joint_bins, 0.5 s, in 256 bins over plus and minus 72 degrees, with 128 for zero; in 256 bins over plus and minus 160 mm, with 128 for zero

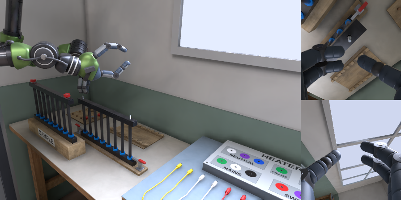R joints 0 -48 141 0 -28 0, 403 -221 508, 97 0 25, -25 0 97, 30, tips 0 -24 146, 12 23 147, -12 23 147. L joints -30 -24 125 -43 -104 -93, 302 182 269, -1 4 -100, 39 92 4, 18, tips 0 18 130, 12 -17 131, -12 -17 131. Torso joints 836. Base. Camera 233 -933 619, 34 88 -34, 94 -34 3

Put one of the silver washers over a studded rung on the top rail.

128 128 128 127 128 129 61 128 128 128 128 128 128 128 128 128 142 151 102 134 125 152 35 128 128 128 128 128 128 128 128 128 128 128 128 128
